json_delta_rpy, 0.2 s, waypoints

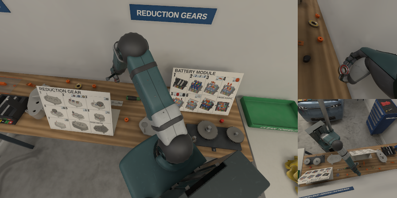R 697 0 105, 1 0 -100, 100 -2 1, 33, tips 15 22 124, 24 70 125, 6 70 125. Base. Head -31 56. Camera 1 137 844, 48 -28 -83, -51 -86 0

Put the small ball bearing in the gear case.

{"arm": {"position": {"x": -26.9, "y": -0.3, "z": 45.9}, "rotation": {"roll": -0.1, "pitch": 0.2, "yaw": 0.0}, "grip": 0.14, "thumb": {"thumb_x": 0.2, "thumb_y": 12.9, "thumb_z": -3.0}, "index": {"index_x": -0.5, "index_y": -5.7, "index_z": -1.0}, "middle": {"middle_x": -0.1, "middle_y": -7.0, "middle_z": -2.0}}}
